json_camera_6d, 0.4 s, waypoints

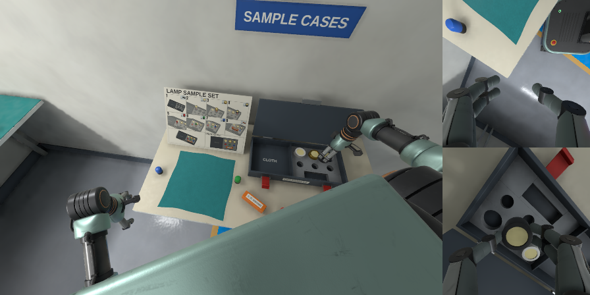R 491 35 807, -1 54 84, -81 49 -32, 44, tips 0 -30 145, 12 29 146, -12 31 146. L -346 238 657, -5 41 91, 34 86 -37, 53, tips 0 36 146, 12 -35 146, -12 -35 146. Base. Head -20 57. Camera 808, 0 -54 -84
{"right": {"position": [0.491, 0.035, 0.807], "rotation": [0.586, 0.683, -0.436, -0.810, 0.489, -0.324], "gripper": 0.044, "thumb": [0.000, -0.030, 0.145], "index": [0.012, 0.029, 0.146], "middle": [-0.012, 0.031, 0.146]}, "left": {"position": [-0.346, 0.238, 0.657], "rotation": [0.939, -0.288, 0.187, 0.339, 0.864, -0.373], "gripper": 0.053, "thumb": [0.000, 0.036, 0.146], "index": [0.012, -0.035, 0.146], "middle": [-0.012, -0.035, 0.146]}, "base": [0.000, 0.000, 0.000], "head": [-0.350, 0.998]}

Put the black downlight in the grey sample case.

{"right": {"position": [0.544, 0.024, 0.846], "rotation": [0.587, 0.681, -0.438, -0.809, 0.494, -0.318], "gripper": 0.029, "thumb": [0.000, -0.016, 0.141], "index": [0.012, 0.019, 0.144], "middle": [-0.012, 0.019, 0.143]}, "left": {"position": [-0.347, 0.238, 0.657], "rotation": [0.939, -0.289, 0.186, 0.340, 0.863, -0.373], "gripper": 0.054, "thumb": [0.000, 0.036, 0.146], "index": [0.012, -0.035, 0.147], "middle": [-0.012, -0.035, 0.147]}, "base": [0.000, 0.000, 0.000], "head": [-0.350, 0.999]}
